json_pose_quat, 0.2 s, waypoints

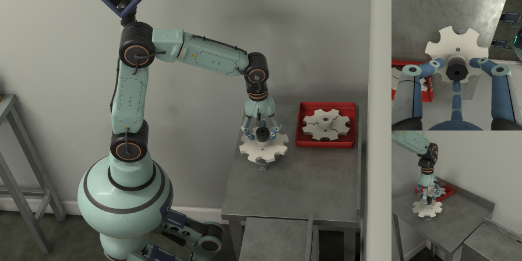R 384 77 105, -1 -1 -100, -91 42 0, 56, tips 0 -36 147, 32 18 147, -32 18 147. Camera 685 -1325 1425, -26 70 -66, 96 21 -16
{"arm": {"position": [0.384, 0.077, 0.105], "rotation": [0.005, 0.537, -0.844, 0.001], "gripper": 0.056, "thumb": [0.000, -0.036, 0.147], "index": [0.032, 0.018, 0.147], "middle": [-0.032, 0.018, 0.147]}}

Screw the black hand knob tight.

{"arm": {"rotation": [0.005, 0.536, -0.844, 0.001], "gripper": 0.033, "thumb": [0.000, -0.023, 0.147], "index": [0.022, 0.013, 0.147], "middle": [-0.021, 0.012, 0.147]}}
